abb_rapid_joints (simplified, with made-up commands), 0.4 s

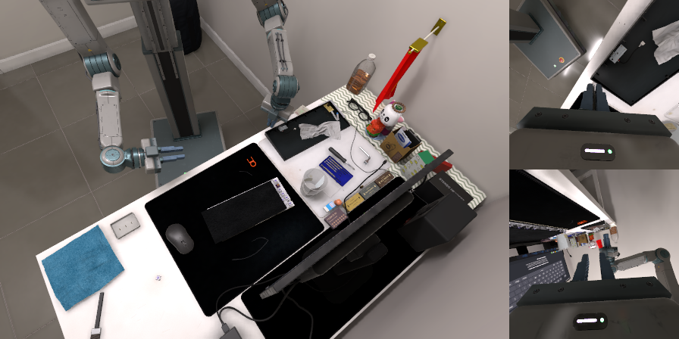R joints 1 -6 82 67 -93 91, 431 11 885, -10 96 -28, -99 -5 16, 20. L joints -16 29 108 35 -91 -31, 337 371 839, -5 -12 -99, 64 76 -12, 4. Torso joints 916. Camera 952 102 1720, -43 16 -89, 23 97 6
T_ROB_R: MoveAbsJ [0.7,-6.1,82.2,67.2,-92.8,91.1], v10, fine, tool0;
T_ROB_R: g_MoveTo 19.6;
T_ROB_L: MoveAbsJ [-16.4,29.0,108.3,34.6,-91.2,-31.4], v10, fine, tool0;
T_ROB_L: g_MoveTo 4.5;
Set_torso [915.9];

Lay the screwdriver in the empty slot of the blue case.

T_ROB_L: MoveAbsJ [-8.7,16.1,108.7,34.8,-102.3,-22.3], v300, fine, tool0;
T_ROB_L: g_MoveTo 0.0;
